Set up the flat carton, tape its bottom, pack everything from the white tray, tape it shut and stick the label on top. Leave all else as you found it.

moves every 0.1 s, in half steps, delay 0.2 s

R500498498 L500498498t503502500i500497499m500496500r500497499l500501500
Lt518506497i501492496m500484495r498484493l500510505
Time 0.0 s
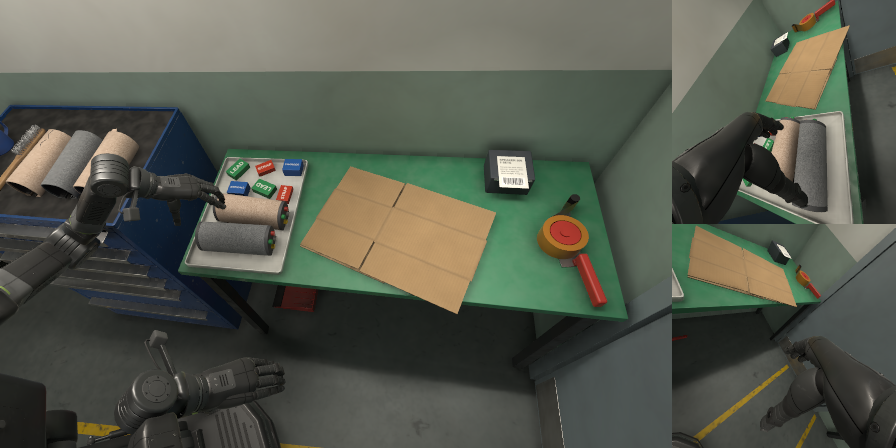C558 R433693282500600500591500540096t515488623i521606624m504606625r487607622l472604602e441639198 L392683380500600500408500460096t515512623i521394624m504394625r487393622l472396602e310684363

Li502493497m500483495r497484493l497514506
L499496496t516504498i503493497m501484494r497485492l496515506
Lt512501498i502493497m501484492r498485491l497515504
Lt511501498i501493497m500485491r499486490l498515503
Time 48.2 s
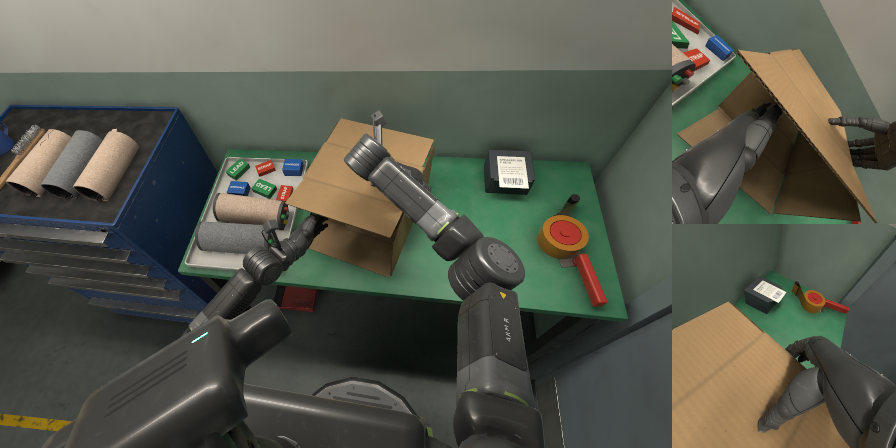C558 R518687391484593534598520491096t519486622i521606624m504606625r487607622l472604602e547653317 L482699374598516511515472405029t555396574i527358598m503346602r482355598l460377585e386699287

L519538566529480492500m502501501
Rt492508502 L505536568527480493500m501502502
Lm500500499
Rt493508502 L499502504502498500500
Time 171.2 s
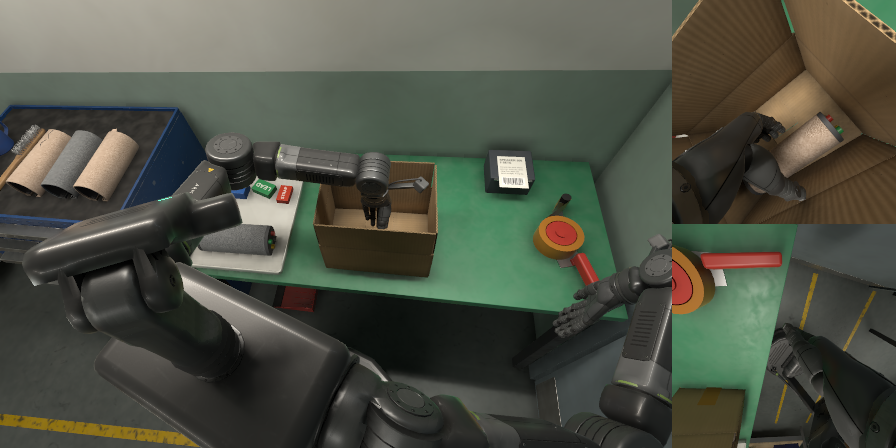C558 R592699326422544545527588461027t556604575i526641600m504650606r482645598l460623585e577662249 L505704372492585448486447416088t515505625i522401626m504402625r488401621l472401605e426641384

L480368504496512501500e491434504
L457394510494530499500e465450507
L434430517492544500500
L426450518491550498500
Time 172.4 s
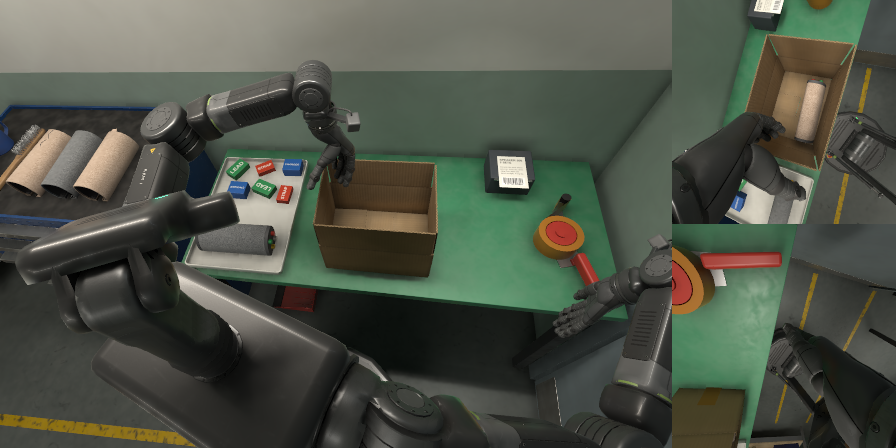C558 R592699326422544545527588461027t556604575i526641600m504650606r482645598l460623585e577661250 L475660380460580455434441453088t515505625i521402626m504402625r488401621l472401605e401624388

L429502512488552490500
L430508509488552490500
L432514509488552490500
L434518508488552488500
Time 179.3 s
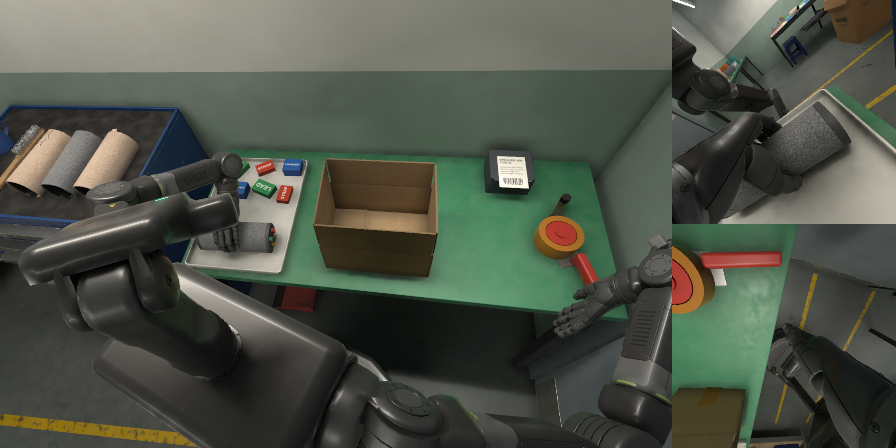C558 R591698326422544545527588461027t556604575i526641600m504650606r482645598l460623585e577662250 L393730389498598483514518597063t516491625i521413625m504413625r487413621l472415610e357655369

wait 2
L500492498
L500480498t499459490l501503500
L500450498
L502420500
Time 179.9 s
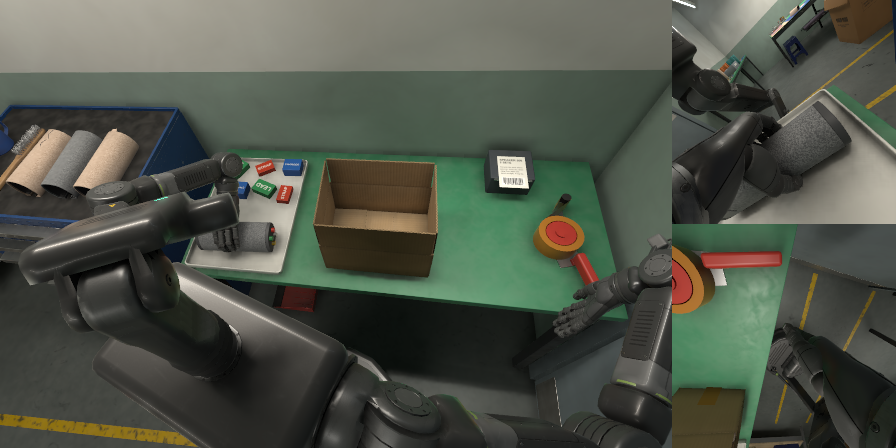C558 R591698326422544545527588461027t556604575i526641600m504650606r482645598l460623585e577662250 L393729389498598482514518597063t517491624i521413625m504413625r487414621l472416609e357655369

L508392500503494504500e477454498
L521378502508486509500
L537396503511474516500
L550428505514464522500
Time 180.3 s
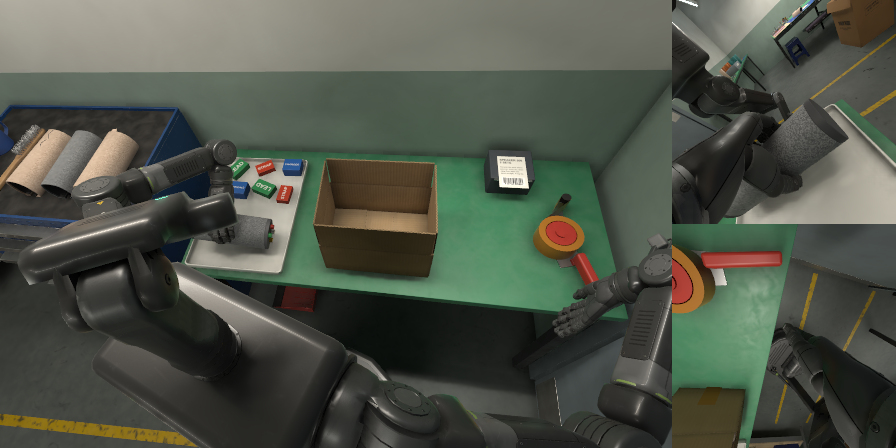C558 R591698326422544545527588461027t556604575i526641600m504650606r482645598l460623585e577662250 L393714389496599484511516598063t516491624i521413625m504413626r487414622l473417609e354650368

L558450505517458523500
L560452505519456523500
L558452503518454521500
L558452503516454521500
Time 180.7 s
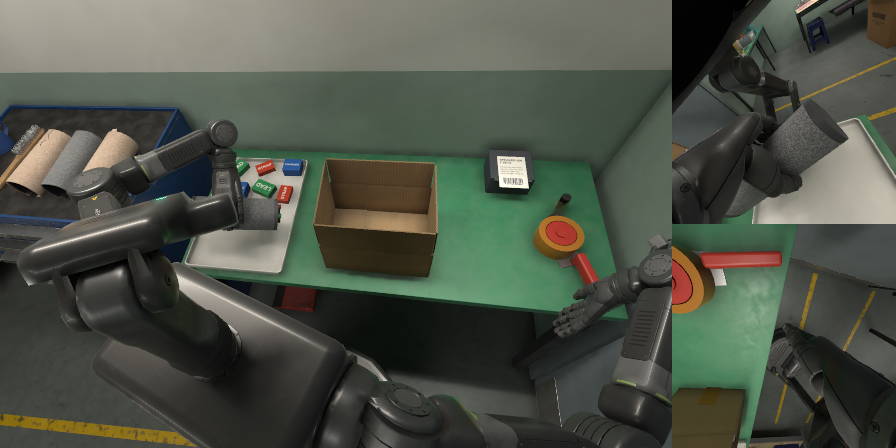C558 R591698326422544545527588461027t556604575i526641600m504650606r482645598l460623585e577662250 L403700391484598492485506599063t516491624i521413625m504413626r487414622l473417609e354645370

L558452503516454519500
L558452503518454519500
L557450501518452519500t500459490r502506500l499502500
L557450501517452517500e522480518
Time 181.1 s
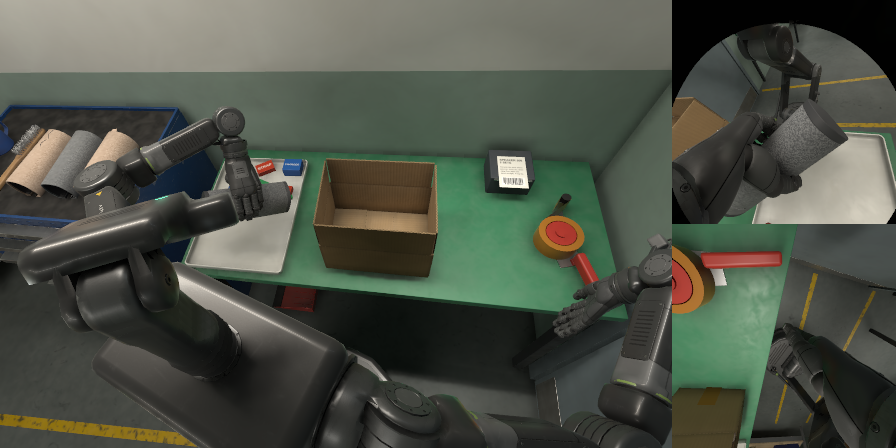C558 R591698326422544545527588461027t556604575i526641600m504650606r482645598l460623585e577662250 L414692392471596496456490589063t515491624i521413625m504413626r487414622l473417609e358644373

L557450501517452515500
L557450501517452515500r501505499
L559450501517452513500
L560450503519452513500
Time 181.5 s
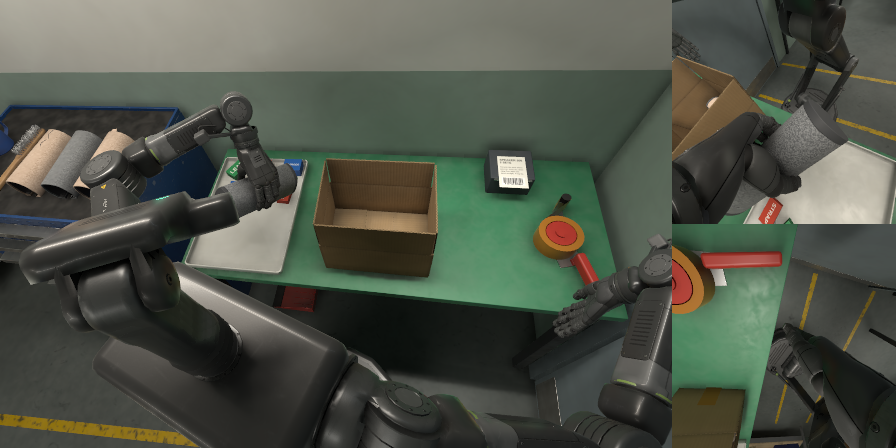C558 R592699326422544545527588461027t556604575i526641600m504650606r482645598l460623585e577662250 L425683393460592496432474569063t515491624i522413625m504413626r488413622l472417609e363641377

L562450503518450511500
L561452501516450511500
L561454501516450509500
L563458500518450509500
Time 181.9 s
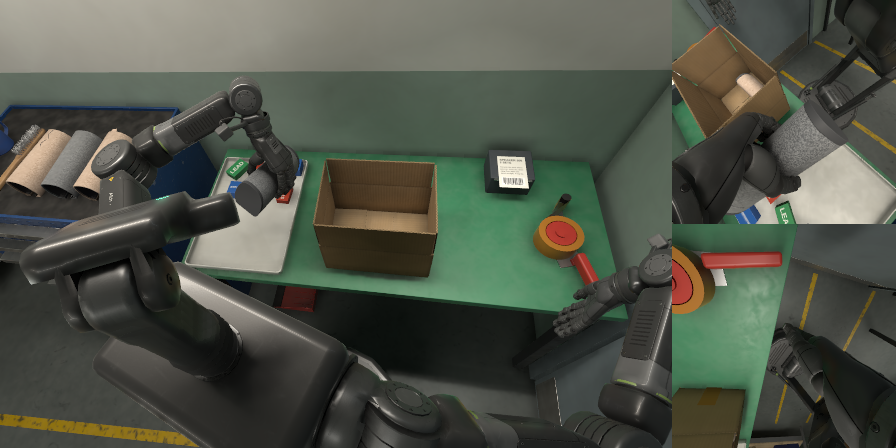C558 R592698326422544545527588461027t556604575i526641600m504650606r482645598l460623585e577662250 L437674393454588491417460539063t514491624i522413625m504413626r488413621l472416609e370638381

L565460500518450507500
L565464500515450505500e544472516
L567468499515450503500
L567472499515448503500t502460490r500506500
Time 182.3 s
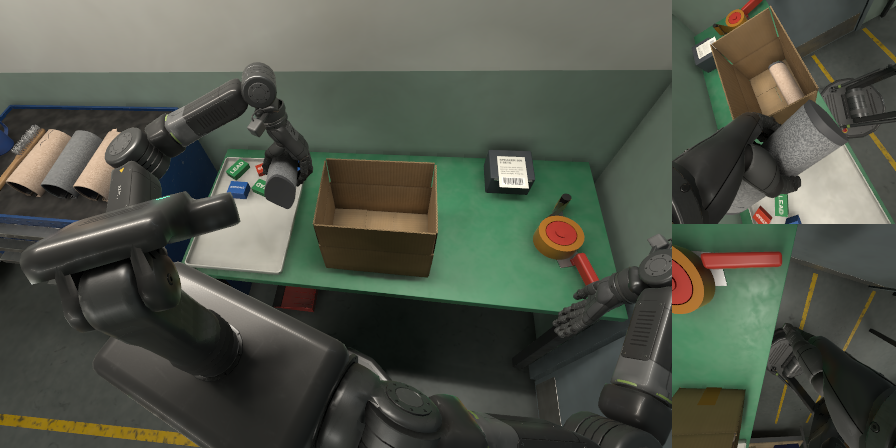C558 R592699326422544545527588461027t556604575i526641600m504650606r482645598l460623585e577662249 L450667393452587484412453505063t514491624i522413625m504413626r488413621l472416609e378634384

L569476497515448501500
L571478497515448501500
L571482497514448499500
L571486497514448499500
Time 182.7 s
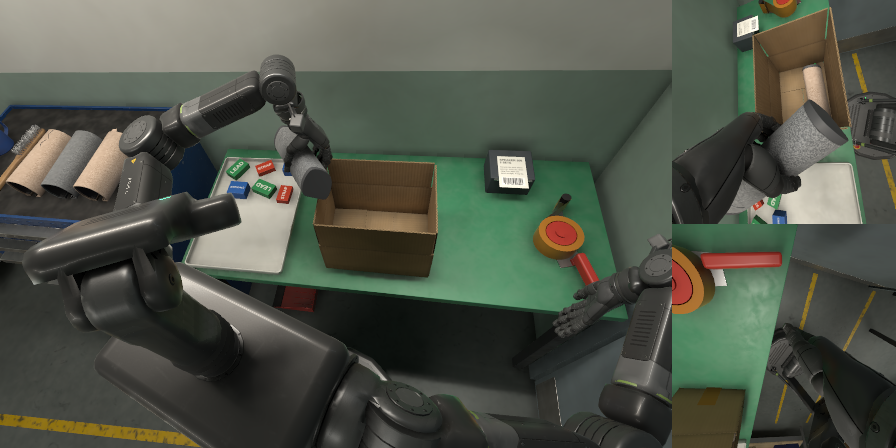C558 R592699326422544545527588461027t556604575i526641600m504650606r482645598l460623585e577662249 L464663393458587476418452470063t514491624i522413625m504413626r488413621l472416609e388630387

L571490497516448497500t503460490m500514497
L570494495516450497500
L568496495515450495500
L568496495515448493500
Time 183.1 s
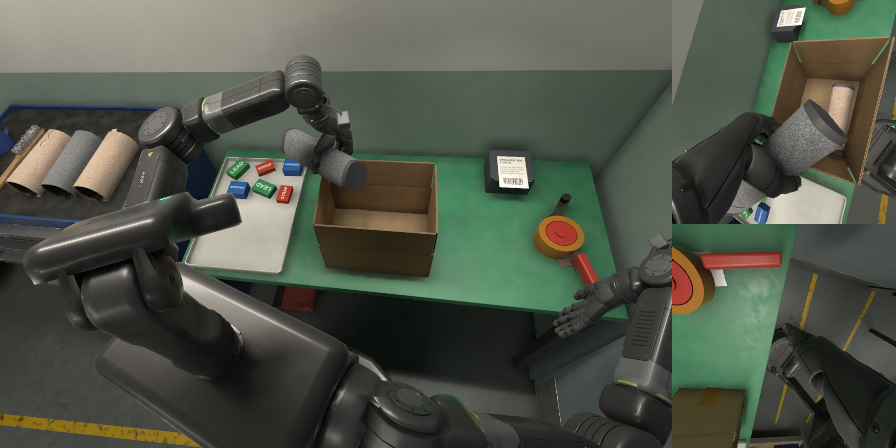C558 R592699326422544545527588461027t556604575i526641600m504650606r482645598l460623585e577662249 L479661392468590471434456439063t515491624i522413625m504413626r488413621l472416609e400627388

L568498495515448493500e564486494
L568500493515450493500e570486491
L566500494515452491500e569492489
L560500495515456491500e565496488
